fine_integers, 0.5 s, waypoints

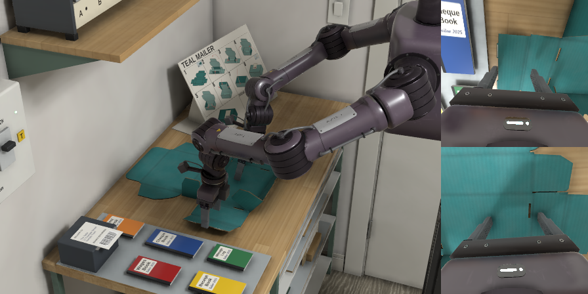R 546 -90 17, 24 -1 -97, -2 -100 0, 100. L 552 208 45, 8 -4 -100, -8 -100 4, 72. Base. Camera 47 1624 1199, 27 -81 -53, -95 -31 -1
54567,-9025,1655,31161,-363,3785,9986,55152,20816,4455,30962,-1284,1265,7225,0,0,0

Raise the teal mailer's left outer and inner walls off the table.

54362,-8971,294,31200,-127,3651,10000,55137,19324,5231,30589,-1392,1290,4528,-1,0,4
